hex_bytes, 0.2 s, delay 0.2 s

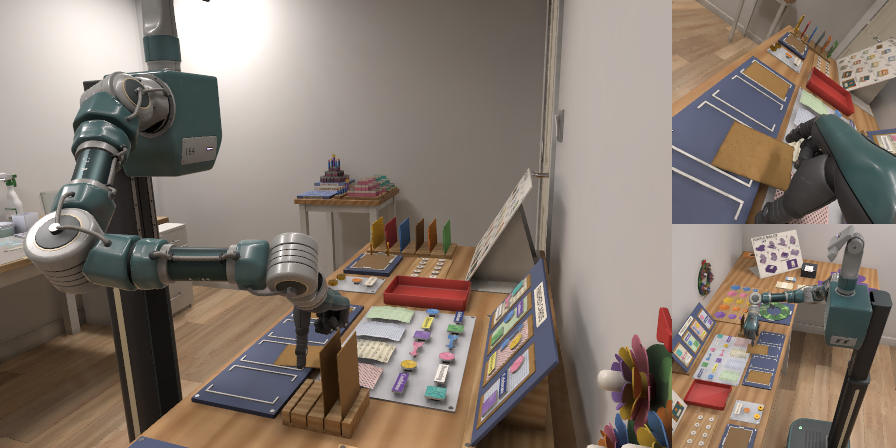R -52 373 759, -5 99 13, 37 -10 92, 63, tips 15 -6 125, 15 100 125, 7 43 75, -10 40 66, -22 39 60. Base. Camera 420, -1 21 98, 100 4 0

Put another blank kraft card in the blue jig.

7D98458B38338277E3590800800800800800800800800800800800800800800800800800800
